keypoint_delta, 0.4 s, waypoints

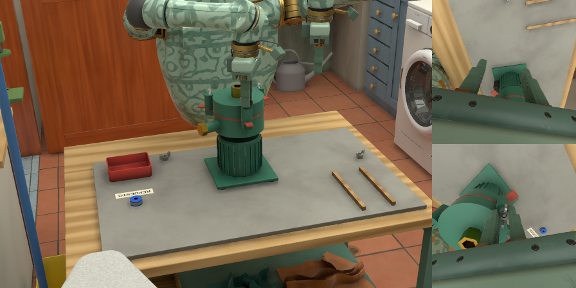R 54 577 1392, 0 100 0, -25 0 -97, 16. L 250 535 1521, 0 100 0, -15 0 -99, 58. Base. Camera 836, -2 45 89, 100 4 0

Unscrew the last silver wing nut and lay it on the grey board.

R499500500479499479523499518 L500500500 B500500500
